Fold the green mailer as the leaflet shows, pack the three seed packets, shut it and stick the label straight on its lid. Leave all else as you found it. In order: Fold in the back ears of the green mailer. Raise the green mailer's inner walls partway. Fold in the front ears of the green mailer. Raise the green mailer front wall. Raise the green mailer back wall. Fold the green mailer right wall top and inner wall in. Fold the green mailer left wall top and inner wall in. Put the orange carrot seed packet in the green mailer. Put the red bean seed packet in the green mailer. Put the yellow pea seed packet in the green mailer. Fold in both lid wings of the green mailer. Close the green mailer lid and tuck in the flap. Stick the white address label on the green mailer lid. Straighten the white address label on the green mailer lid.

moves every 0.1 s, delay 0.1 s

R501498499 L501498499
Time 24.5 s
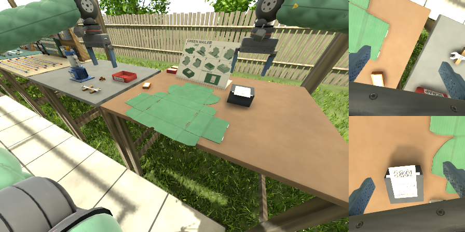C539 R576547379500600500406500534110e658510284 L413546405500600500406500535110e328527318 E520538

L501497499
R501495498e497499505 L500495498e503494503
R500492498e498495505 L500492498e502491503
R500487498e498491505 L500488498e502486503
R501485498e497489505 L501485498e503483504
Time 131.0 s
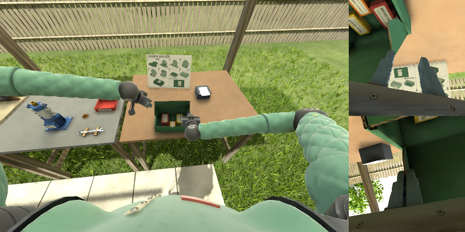C551 R523659385500535593400499501002e643604324 L457632382519587546417490554043e333549318 E500550

L500476511485525508505
L509481511485526508500
L518487511485526508506
L533495510485526508500
L544501509486525508506e556496551
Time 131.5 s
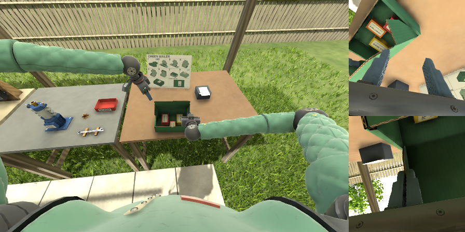C551 R523659385501535594400499501002e643604324 L460623389520597513450499587054e340535324 E500550

L551504509487525508500e566499554
L551504509488524508506e568504550
L552504508488524507500e572508547
L547504506488522507500
L530505495492515504500
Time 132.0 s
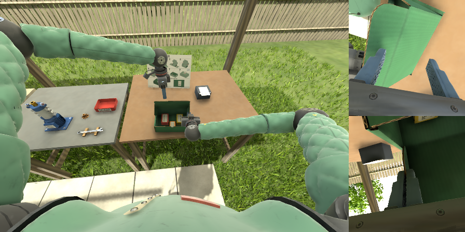C551 R523659385501535594400499501002e642604324 L485626394505599484490517598066e370533347 E500550

L511508483495506501500
R498498498501500500500 L498512477497501500500
L496517478496500500500e502515503
L498524483495499500500e506519505
L500529486494499500506e508523506
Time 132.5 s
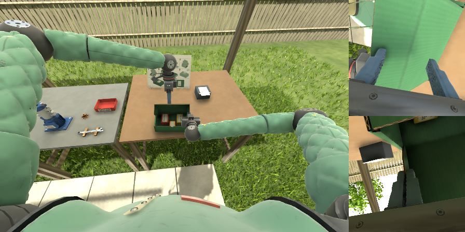C551 R523659385501534594400500501002e642605324 L490632386501596474499526596066e379538353 E500550

L500531494493500500500e510528507
L499528501495500500493e509526506
L498521503505500500500e505511503
L498515504516500500476
L498508504522500500500
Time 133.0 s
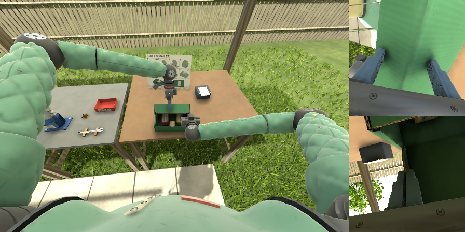C551 R523659384501534594400499501002e642604323 L490644385501595470499530595060e382546354 E500550

L498506502522499500490
L498506505521499500487
L498505506518500500500e504494501
L498503504511500500500
L499502502
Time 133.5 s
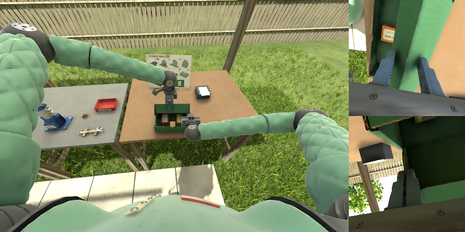C551 R523659385501535594400499501002e642604324 L491647388500600503499497600037e380540354 E500550

hold
hold
R500498499501500500518 L498501500
R501498500501499499500
hold
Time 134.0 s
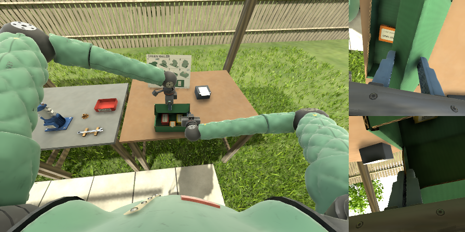C551 R523659385501535594400499501010e642604324 L491647388500600505499495600037e380539354 E500550

R500498498501499499500
R499496491
R500493483500499500504
R503491476500498499500e507496496
R509490475500497498503 L498501499502500500500
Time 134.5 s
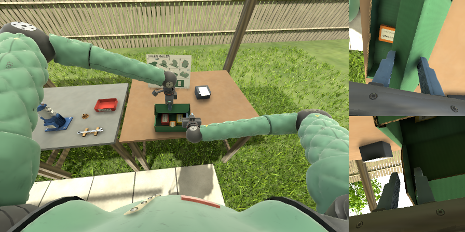C551 R524657381499534594400500499024e644604322 L491647388500600505499495600037e380539354 E500550

R525492482500494496500 L499506495509500500500
R543496492500492494503e543470468 L499511490516501501500
R552498502501491490500e545463466 L500518484523501501500
R550498509502490485500e537463470 L499523481527501501500
R538500517504490479500e522471484 L499527481529500500500
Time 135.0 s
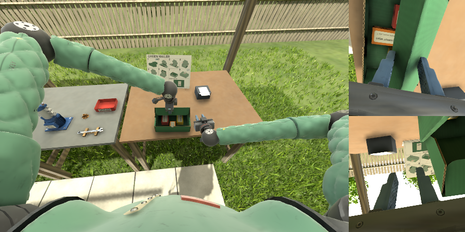C551 R541655377492534594402512487030e660593311 L491652384499596529500471596037e380539354 E500550

R526499524506491474500e508475500 L498527484528500499503
R519501528506492470500 L498526487524500499500
R517500529506492470500 L498521490515500499516
R517500528507492470500e496484511 L499516488496500500500
R518499527507492470500e495483512 L499509487478500500516
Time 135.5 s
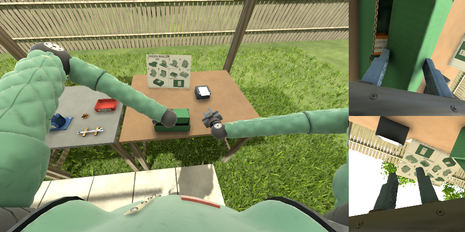C551 R555656390492529595422557476030e666581308 L490665377500578562500438578054e385553357 E500550

R517499526507493470500e495483513 L499505485469500500500
R517499527506493470500e494484513 L499506484468500499505
R516501530506492470500e495492509 L499510485471500499500
R516502533507492470500e496499506 L499513490477500499500
R515506538507492471500e491501511 L500515494484500500500
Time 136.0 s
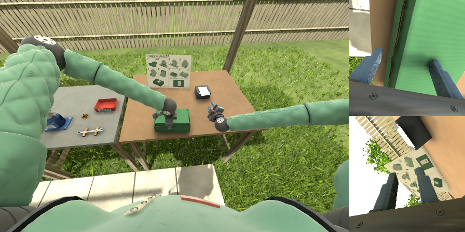C551 R564657405492522597466591476030e664573312 L490669371500598518500482598076e383548356 E500550

R512509544506493473500e488508513 L499515497490500500500
R506514548504495481500 L499509498495500500500
R501520549502497488500 L498502499498500500496
R496522550e469516531 L497489501
R495522545e468516530 L493476506499500500473
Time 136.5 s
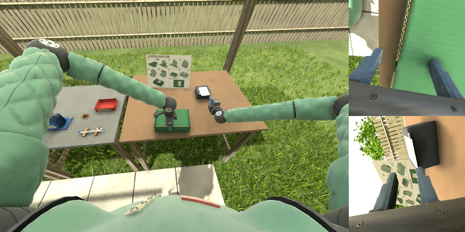C551 R568665429489517598502598483030e658576318 L490673370500600506500494600073e384551356 E500550

R495514527 L483470519498499500500
R497504509 L474472532498500500474
L469476539498500500500
L467477541498500500472e484492491
L467479542498500500500e486494492
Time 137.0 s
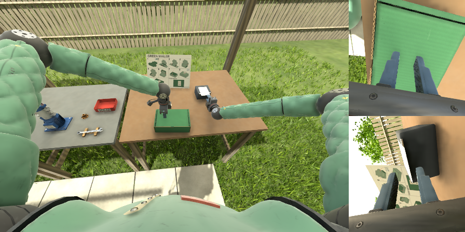C551 R567669438489518598502598482030e652580324 L480660383500600503500497600014e375543351 E500550

L469481540498500500500e490496494
L480488525
L492494510
hold
hold
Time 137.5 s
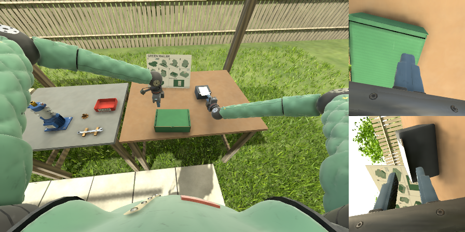C551 R567669438489518598502598482030e652579324 L471654397500600500500500600000e369539347 E500550

hold
hold
R497500511501500500497
R495503523501500500496e480506517
R493504529
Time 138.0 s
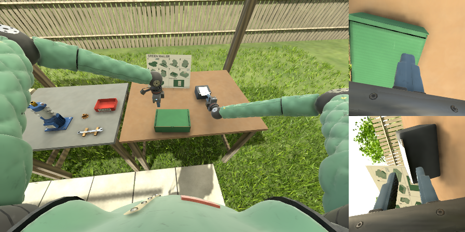C551 R567670441489517598501599483029e651580325 L470654397500600500500500600000e369539348 E500550

R494502526
R496501516
hold
hold
R500498498500500499483
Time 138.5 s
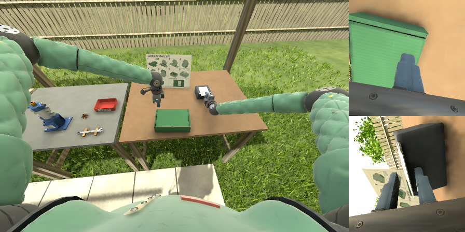C551 R565672450489517598501599483026e645582330 L471654396500600500500500600000e369539347 E500550

R499498499
hold
hold
R499498499500500500492
hold
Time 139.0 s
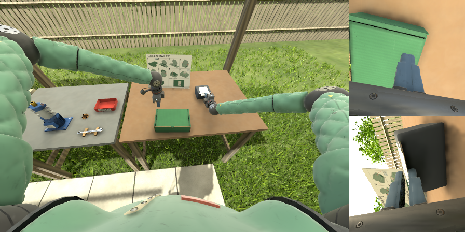C551 R565672450489517598502599483001e645582330 L471654397500600500500500600000e369539347 E500550

hold
hold
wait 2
R500495498
R500487495
R499470484e508484497
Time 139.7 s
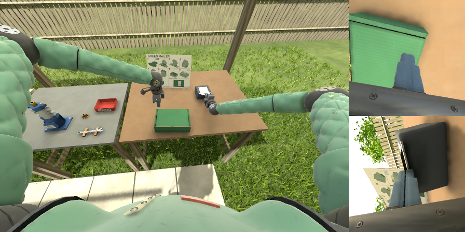C551 R565671450489517598502599483000e645582330 L471654397500600500500500600000e369539348 E500550

R497459473e515477492
R489463467e511482494
R479477466500501500500e501495500
R467490465e492503507
R461497462500502500500e486510511
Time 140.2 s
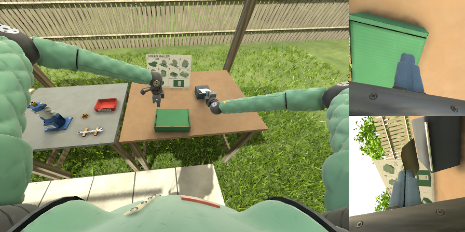C551 R561657439490517598502598483000e652573326 L470654397500600500500500600000e369539348 E500550

R458499460500502500500e483513513
R457498459500502500500e480514515
R457497458501502500500e478515516
R458498458501502500500e475517517 L499498498
R458497458500502500500e474519516
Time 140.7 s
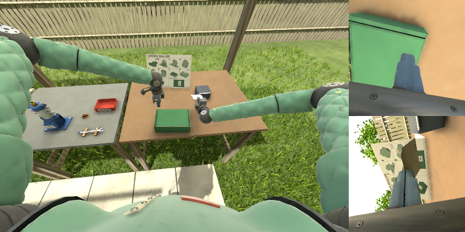C551 R541656418493518598501598482000e646578330 L471654397500600500500500600000e369539347 E500550

R457498459500502500500e472520517
R459499460500502500500e471521516
R459499459500502500500e467521517
R458498459500502500500e465523516
R457498458501502500500e462525516
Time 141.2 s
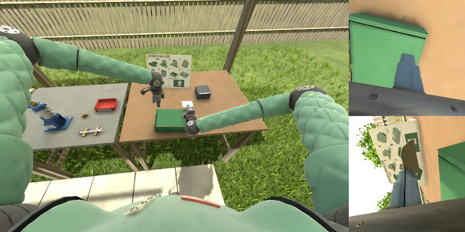C551 R520656398497518598501598482000e633587338 L471654397500600500500500600000e369539348 E500550

R459499459501502500500e461526514
R461499461e461525512
R472505472500501500500e470522507
R486509485e483514503
R497507495e493507500
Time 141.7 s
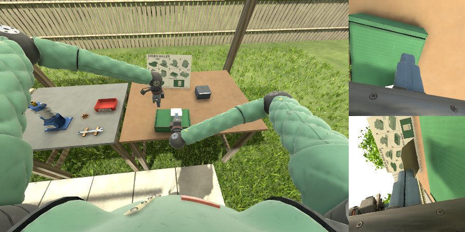C551 R501656379500517598500598483000e615599345 L471654397500600500500500600000e370539348 E500550

hold
hold
R501499499
hold
hold
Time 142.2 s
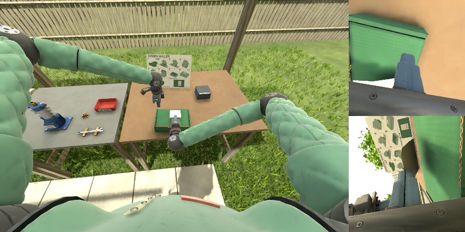C551 R500659378500517598500598483000e613601345 L471654397500600500500500600000e370539348 E500550

hold
R501499499
hold
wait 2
R501508497 L519502499
R501516495500501500500 L537505498
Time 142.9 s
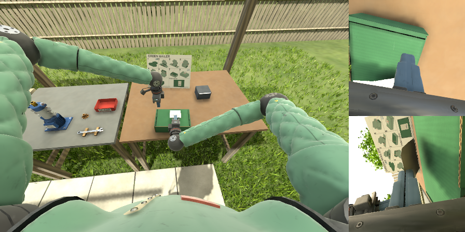C551 R500659378500517598500598483000e614601345 L471654397500600500500500600000e370539348 E500550

R502519495 L548507498501500500500e541512522
R502515496 L547507498e543512521
R501512497 L546509498502500500500e542513519
R500510496 L541513497e541516517
R499506497 L529523498501501500500
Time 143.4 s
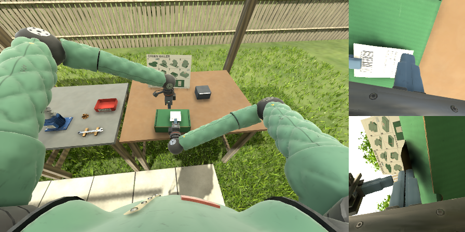C551 R500667376501517598500598483000e612606343 L491659396500600501500499600000e387543356 E500550

R499501498 L515531498
L504530498
R499498499500500500512 L500521499
L499511499
R499497499
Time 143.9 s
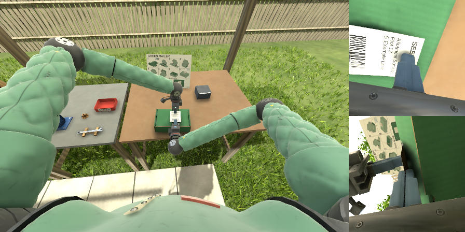C551 R500668376501518598500598482000e612607343 L500671396500600502501498600000e396552360 E500550

R500497498
R500496498
R500497493e499497501
R500497486500500500504e499501499 L499503499
R499497477e505518488
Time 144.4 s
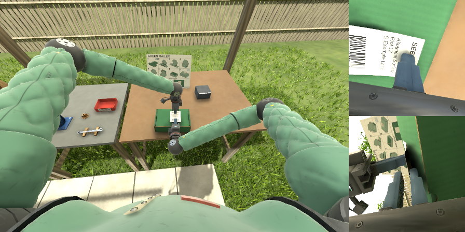C551 R500667376501517598500598483012e612607343 L500672397500600502501498600000e396552361 E500550

R500497470500500500509e509527482 L499502498501500500524
R500495467e512531477 L499496495
R500492467500500500523e513531474 L499491490500500500529
R500487471497500500500e512521480 L500491480
R500487474493500500526e508508490 L500495471500500500506
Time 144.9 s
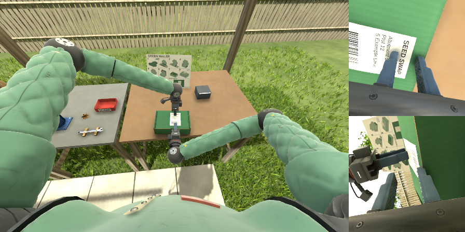C551 R500665362501517598500598483044e616619334 L499671395500600502501498600029e395551360 E500550

R499485479491500500500e505499498 L500499467
R499487480490500499500e504498499 L499501468
R499490487493500500500e503498500 L499507479
L499511492
R500499499500500500500 L500509498
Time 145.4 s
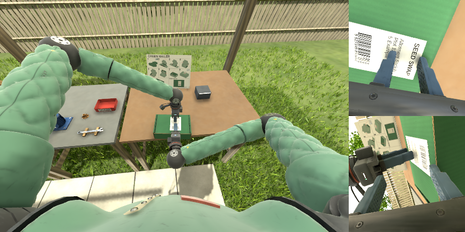C551 R500659352501531595500595469070e618621332 L499671381500600503501497600035e393550360 E500550

hold
hold
R500499500 L500503499500500500510
Re501499500 L498487499e498494499
L494469499499500500522e490482496
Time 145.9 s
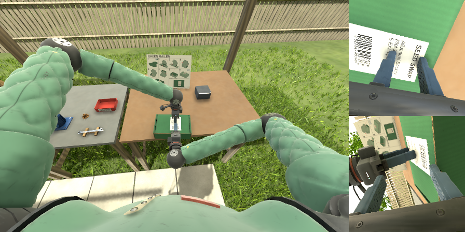C551 R500659352501531595500595469070e618621332 L500672382500600503501497600035e394551360 E500550

L484458501e481476492
L473460502499500500511e472479488
L466465502e467481485
L463468503499500500512e466484483
L463468504499500500500e467486482
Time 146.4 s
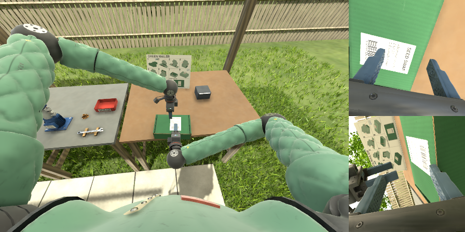C551 R500659352500531595500595469070e618621332 L490656382500600502501498600068e382539355 E500550

L466470504498500500500e471487483
L479481502e483494490
hold
hold
L502499499
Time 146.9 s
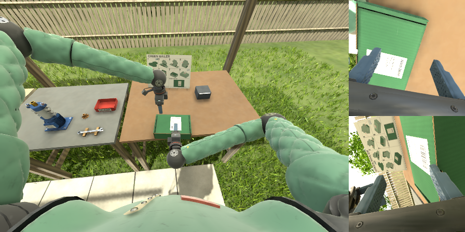C551 R500659352501531595500595469070e619621332 L477645384501600500501500600080e370533347 E500550

hold
hold
hold
L501499498
hold
hold
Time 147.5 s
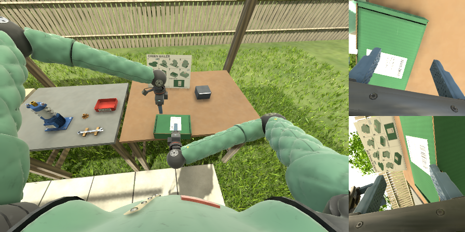C551 R500659352501531595500595469070e618621332 L477645384500600500501500600080e370533347 E500550

hold
R497502488500501500475
R494507477500501500460e492522489
R492515476500501500460e494533479
R493522484500501500460e498536472
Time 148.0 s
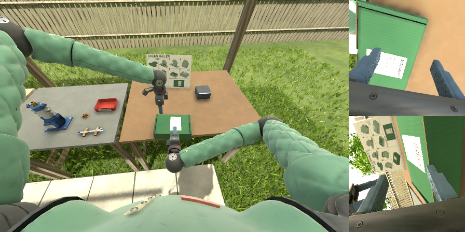C551 R498661346501531595500595469051e616625330 L477645384500600500501500600080e370533347 E500550

R493531493500501500470e501538466
R494537499500500500470e501532470
R496535505e499518483
R497526511e498505495 L502500499500500500488
R498515517e499498502 L511506500
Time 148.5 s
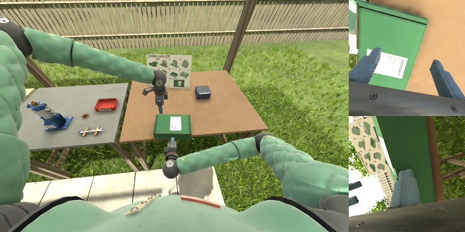C551 R495677346503531595499595469000e615642317 L477644384500600500501500600080e370533348 E500550

R500507522500500500500e501494506 L522514500500500500483
R501501525e502491508 L529518500
R502499527e502490508 L530520499501501500489
R502499526e502490508 L529519499501501500500
R501499525e501491508 L528519498500501500488
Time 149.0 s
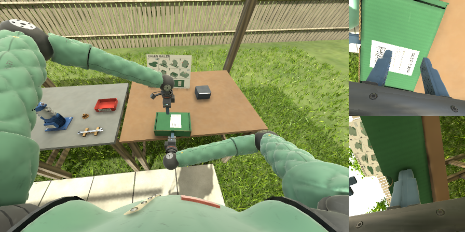C551 R495681358503531595499595469000e615640318 L489653384500600500501500600046e380537353 E500550

R500499525e501492508 L528518499
R500499523e500492507 L526517500
R500499515 L517511499
hold
hold
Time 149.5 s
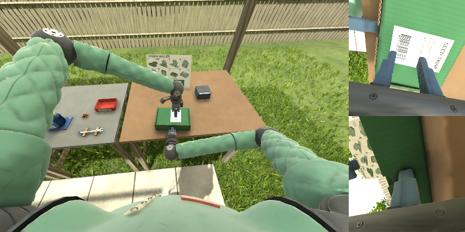C551 R495681369503531595499595469000e615636321 L500661384500600499502501600034e393544359 E500550

hold
hold
R500499499
L499499500
L499499500
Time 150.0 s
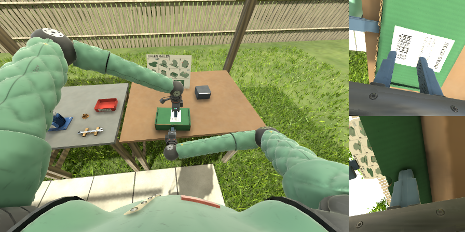C551 R495681369503531595499595469000e616636322 L500661384500600500502500600034e393544359 E500550

hold
hold
L500515501502501500500
L501530502503501500500
L501533501
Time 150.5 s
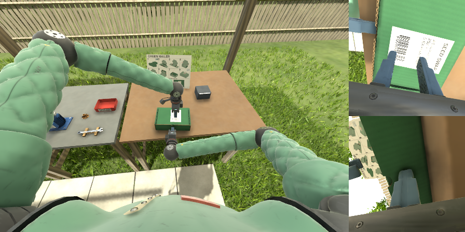C551 R495681369503531595499595469000e616636322 L500665385500600501503499600034e393545359 E500550

L501522501e511516504
L500510499501500500500e506509502
Le503508501
hold
hold
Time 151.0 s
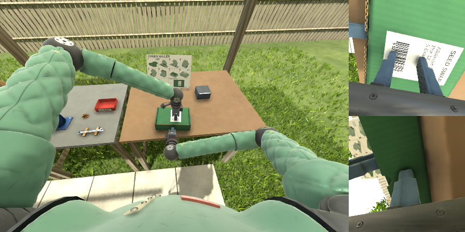C551 R495681369503531595499595469000e616636322 L501672386500600503503497600034e395551361 E500550

hold
hold
R504488480500500500517 L497484499500500500512
R509476463500500500540e511498493 L492466500500500500523e490482496
R516467459501500500540e518493493 L481456503500500500500e479475492
R521464469501500500540e522488495 L471461503499500500520e472480488
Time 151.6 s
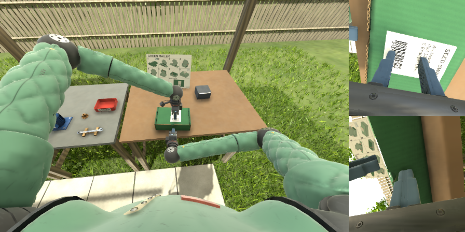C551 R497677361502532595499595468008e618636319 L499666386500600503503497600049e393547359 E500550

R523464475501500500540e524486495 L463466506e467485485
R522466479e523486496 L460467508498500500511e466486484
R513479487 L461470508e468487483
R505491495 L463472507e470489483
L476481505
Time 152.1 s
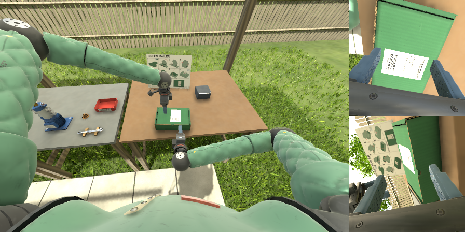C551 R507661350502531595499595469069e628631318 L482649390500600501503499600080e376536351 E500550

L491493500
L500498499
hold
hold
hold
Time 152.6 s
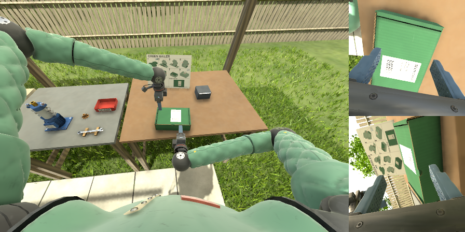C551 R507661350502530595499595470069e628631317 L476644391500600500503500600080e370533348 E500550

hold
L500499498
hold
hold
hold
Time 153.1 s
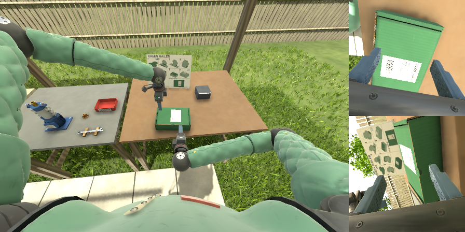C551 R507661350502530595499595470069e628631317 L476644391500600501503499600080e370533348 E500550

hold
hold
hold
hold
hold
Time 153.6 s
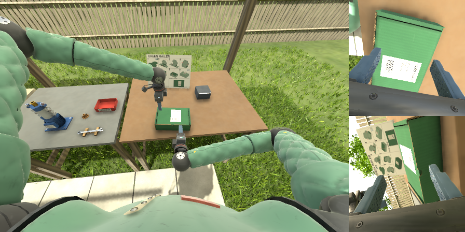C551 R507661350502530595499595470069e628631317 L476645391500600501503499600080e370533348 E500550

done
